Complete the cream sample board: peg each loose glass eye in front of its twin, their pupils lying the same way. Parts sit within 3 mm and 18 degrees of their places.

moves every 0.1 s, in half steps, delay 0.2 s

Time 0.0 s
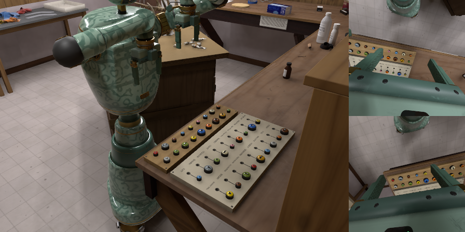C533 R474617502500600499566501575110e422570453 L516599546500600500566500575110e555561605

hold
B501497498
B505491491
B509482483
L497500493 B513473475
B517465468
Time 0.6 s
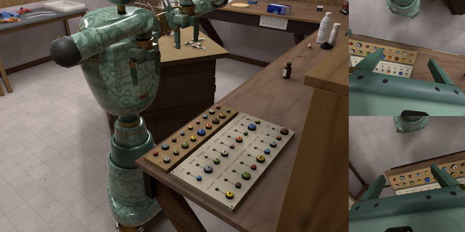C533 R473617499500600499567501574110e421570452 L514599543500600499568501574110e555561602

R497500497 B520459462
B522453457
B523449453
B524448452
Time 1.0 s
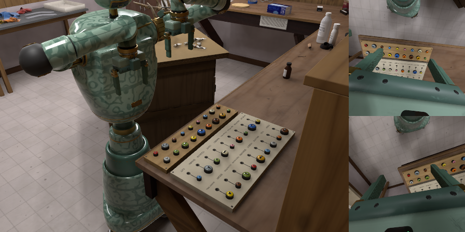C533 R461618481499600499573501568110e404570438 L507599521500600500574500567110e552561575

B524448452
B523450454
B522454458
B520459463
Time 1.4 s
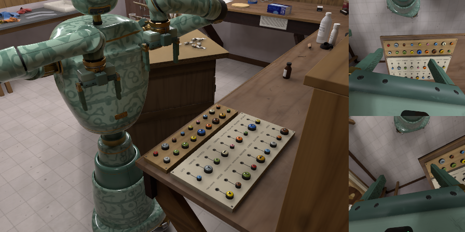C533 R439618455499600499582501557110e377570421 L490599488500600500583500556110e542561535

B516466469
B512474476
B508484484
B504493493
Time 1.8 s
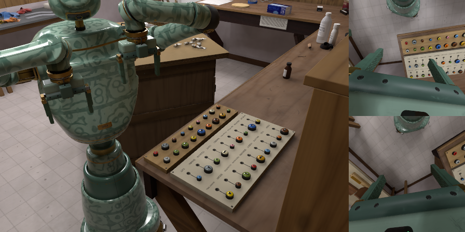C533 R419618436500600500588501547110e353570410 L473599463500600500588500547110e531561505

hold
hold
hold
hold
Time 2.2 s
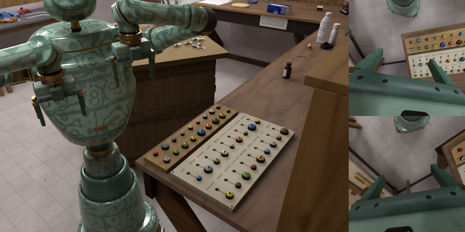C533 R414617433499600499590501544110e347570407 L469599458500600500590500544110e527561497

hold
hold
L510506509500496500460
L519514516500490500460
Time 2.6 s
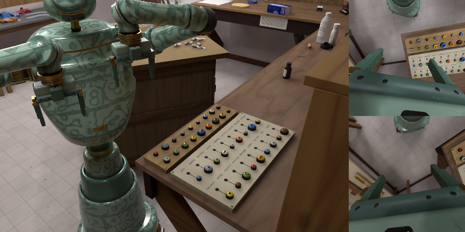C533 R414618433499600499590501544110e347570407 L469599458500600500590500544110e527561497

L534524527500482500460
L548530535500474500460
L557538542500466500500
L561542547500462500500
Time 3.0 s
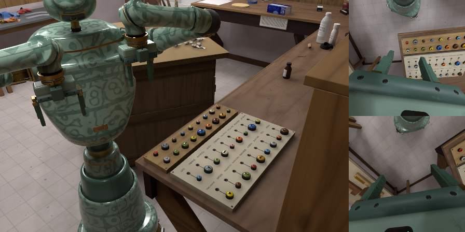C533 R414618433499600499590501545110e347570407 L474603462500600500585500553047e531564502

L564542548502462499500
L564542548502462499500
L564542548500462500500
L564544548500462500500
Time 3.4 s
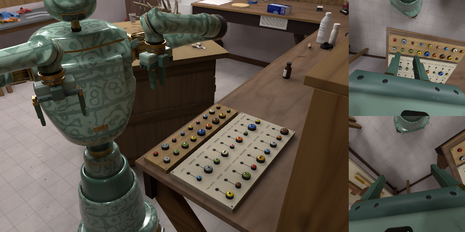C533 R414617433499600499590501545110e347570407 L488612472500600500567500574031e540572517

L564542548502462499500
L562542549501462497500
L563542546499462498500
L563544546500460500500
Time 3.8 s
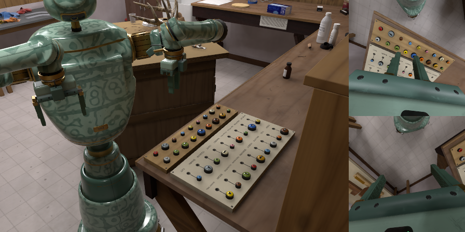C533 R414617433499600499590501545110e347570407 L500621481499600500546501589031e544582537

L564544548502460499500
L564542548502462499500
L563542546499462498500
L565542545499462498500
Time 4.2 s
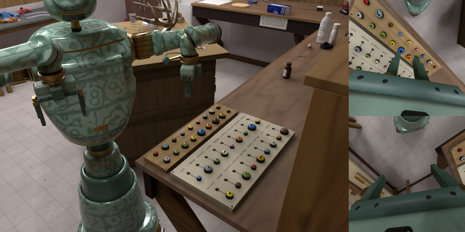C533 R414617433499600499590501545110e347570407 L516632493499600500515500599031e542590557

L565542545502462499500
L566544547502462499500
L565544545499462498500e468516551
L565542545499462498500e472516543
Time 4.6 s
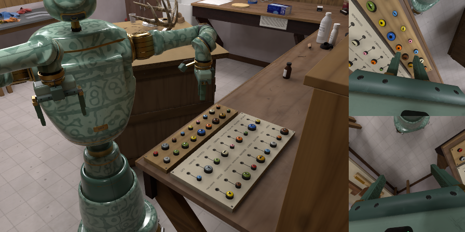C533 R414617433499600499590501544110e347570407 L530641503499600500486500599031e535595574

L565542545500460500500e474514538
L566542547500460500500e476508533
L566542547499462498500e480508527
L563542546501462497500e485508521
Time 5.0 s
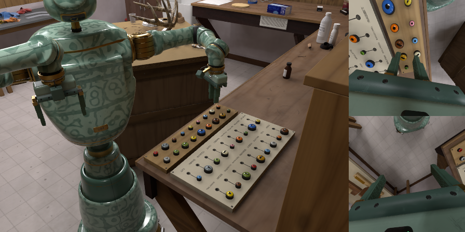C533 R414617433499600499590501544110e347570407 L542649512499600500462500592031e528598583

Re502502499 L559544541502462499500e489512511
L553540537500462500500
L541530527499466498500
L524520518499474498500
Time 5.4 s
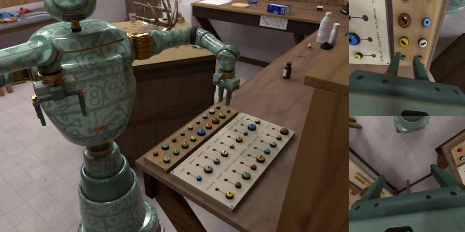C533 R414617433499600499590501544110e348570407 L555659522499600500437499578031e525600588

L511512506499484498500
L503510501
hold
hold
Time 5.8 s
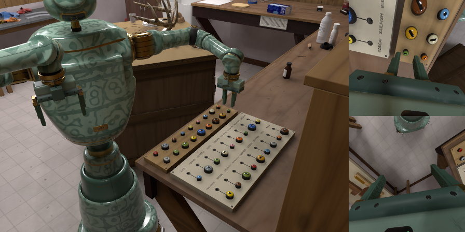C533 R414617433499600499590501545110e348570407 L561665527500600500422500563031e524601588

hold
hold
hold
L499498498
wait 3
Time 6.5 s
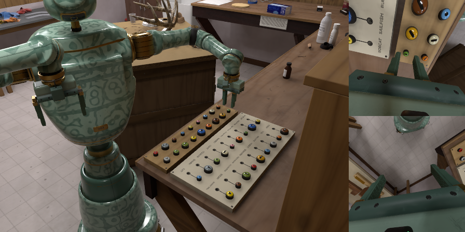C533 R414617433499600499590501545110e348570407 L561665527500600500423500563031e524601588

L503508501
L504518500
L503528501
L503530501
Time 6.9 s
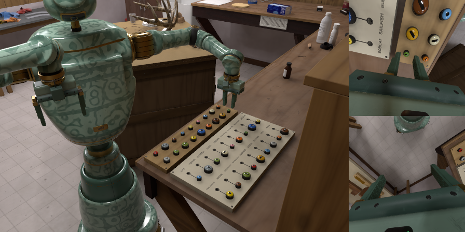C533 R414617433499600499590501545110e348570407 L562666526500600500423500563031e524601588

L500526500e501508497
L500518500e501508497
Le501504497
hold
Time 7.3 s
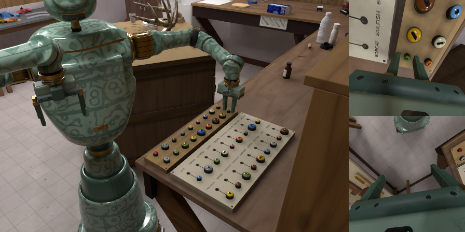C533 R414618433499600499590501545110e348570407 L562672526500600500423500563031e525602587

hold
hold
L498500501500500500469
hold
hold
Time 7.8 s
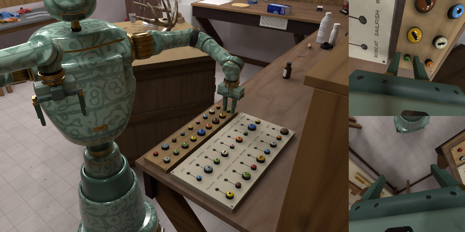C533 R414617433499600499590501545110e348570407 L562673526500600500423500563031e525602587

hold
L500496500
L500482500500496500500
L498466501500492500500
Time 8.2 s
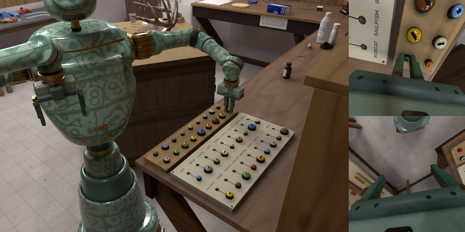C533 R414617433499600499590501545110e348570407 L562673527500600500423500563015e525602587

L497458497500482500500
L499456492501472502500
L500464483503466501500e510504487
L501476474503464501500
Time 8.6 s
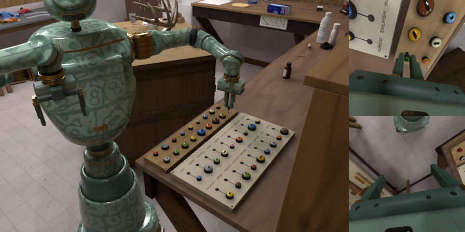C533 R414617433499600499590501544110e348570407 L562666526500600500417500555015e524602588

L502488467500464500500
L501496463500462500500
L501500463500462500500
L501500463500462500500
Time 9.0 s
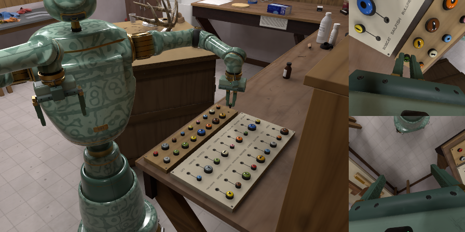C533 R414617433499600499590501544110e348570407 L562661520500600500405500531015e527602584

L501498463500462500500
L501498465500462500500
L501498465500462500500
L501498463500462500500
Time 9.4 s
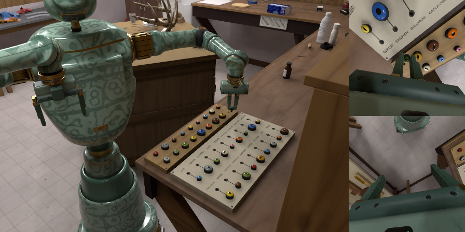C533 R414617433499600499590501545110e348570407 L563661512500600501400500502015e532600578

L503498463500462500500
L501500463500462500500
L501500465499462498500
L501498465500462500500
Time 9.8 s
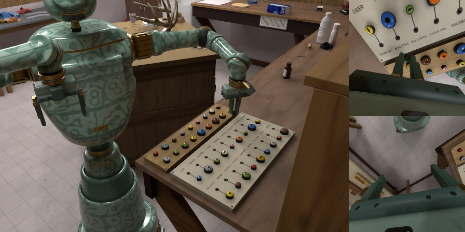C533 R414617433499600499590501545110e348570407 L563661504500600501404500473015e536598572

L501498463500462500500
L501500463500462500500
L502504467500462500500
L502510471500464500500
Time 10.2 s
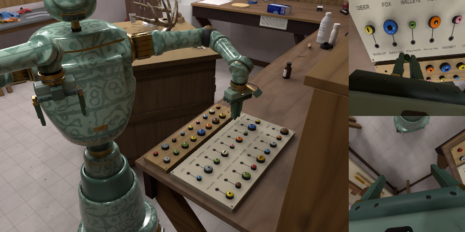C533 R414617433499600499590501545110e348570407 L563661496500600501415500447015e539595564

L500518478500468500500
L501522487499472498500
L500522496497484499500
L499518498
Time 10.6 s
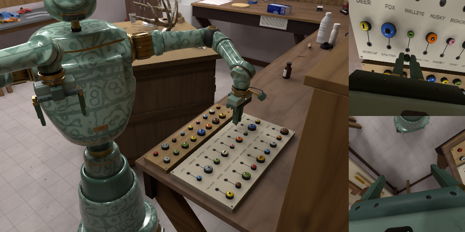C533 R414617433499600499590501545110e348570407 L564665490500600501432500427015e542594558

L498510501500500500500
hold
hold
hold
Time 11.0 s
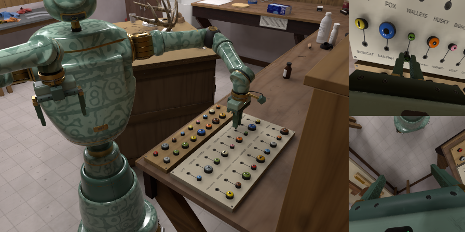C533 R414617433499600499590501545110e348570407 L564668490500600500435500424015e542594557

L500504500
L502508499
L500510500
L500510500e503494497
L500510500
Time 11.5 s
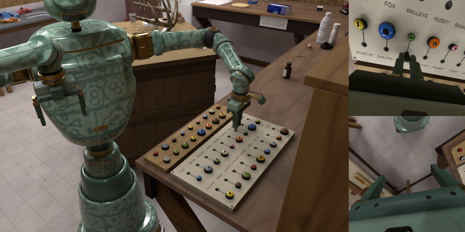C533 R414617433499600499590501544110e348570407 L564669490500600500435500424015e542594556

L501510502
L499512503
L500512500
L500510500
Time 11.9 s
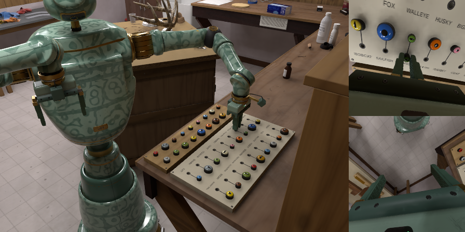C533 R414617433499600499590501545110e348570407 L564671490500600500435500424015e542594555

L500508500
hold
hold
L500500500
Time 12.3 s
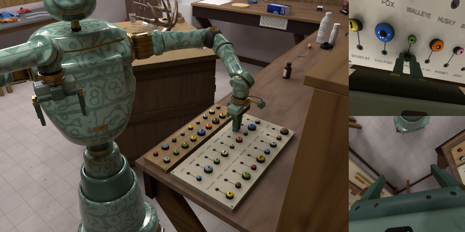C533 R414617433499600499590501545110e348570407 L564673490500600500435500424015e543594555

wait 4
L500500500500500500524
hold
hold
hold
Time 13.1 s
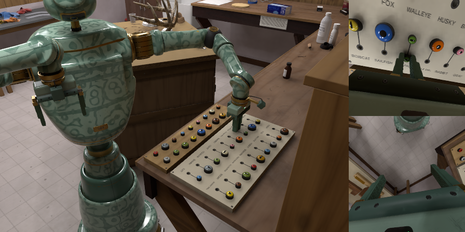C533 R414617433499600499590501545110e348570407 L564673490500600500435500424015e543594555

L500492500
L498482501
L490472502
L476466505
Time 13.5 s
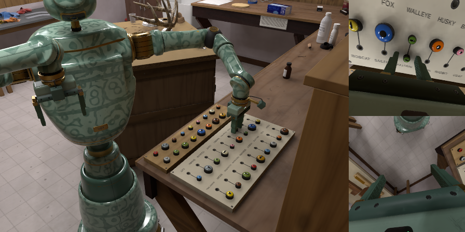C533 R414617433499600499590501544110e348570407 L564673490500600500435500424039e543594555

L453468512
L427478518
L409492520
L405504520
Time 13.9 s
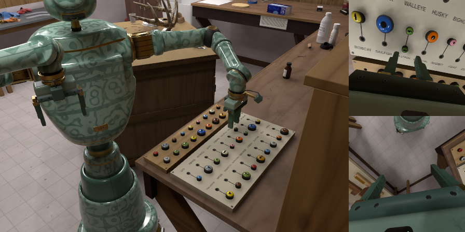C533 R414617433499600499590501545110e348570407 L559666491500600500435500424039e541594559

L417520519
L441532514
L467534509
L486528503
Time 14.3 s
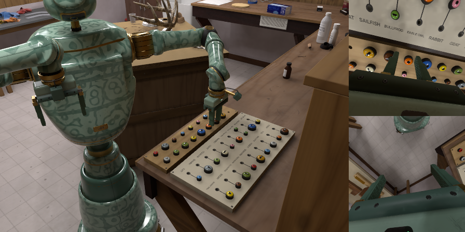C533 R414617433499600499590501544110e348570407 L540667495501600500435500424039e539596566

L496518501
L500508500
hold
hold
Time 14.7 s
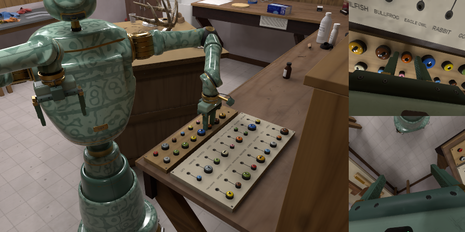C533 R414617433499600499590501545110e348570407 L536673496500600500435500424039e539596565

hold
hold
hold
L501498502
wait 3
L500500500500498500461
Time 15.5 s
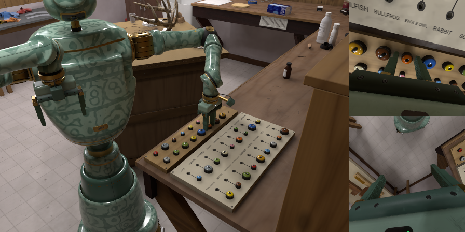C533 R414617433499600499590501545110e348570407 L536673496500600500435500424039e539596565

hold
hold
hold
L498490501
L498474501
